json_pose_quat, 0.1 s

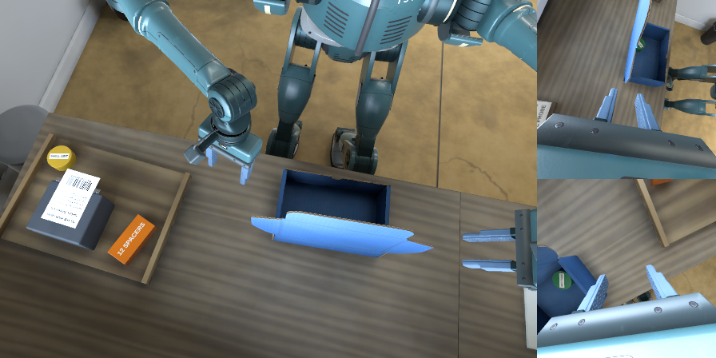R 485 -225 124, 19 -6 -98, -33 -94 0, 67. L 584 220 224, -2 -57 -82, -100 -1 4, 32. Base. Camera 758 -103 828, -35 -5 -93, -19 98 2
{"right": {"position": [0.485, -0.225, 0.124], "rotation": [0.016, 0.981, -0.169, 0.099], "gripper": 0.067}, "left": {"position": [0.584, 0.220, 0.224], "rotation": [0.223, 0.683, -0.667, 0.200], "gripper": 0.032}, "base": [0.000, 0.000, 0.000]}

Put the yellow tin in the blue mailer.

{"right": {"position": [0.487, -0.278, 0.124], "rotation": [0.021, 0.969, -0.226, 0.096]}, "left": {"position": [0.584, 0.220, 0.223]}}
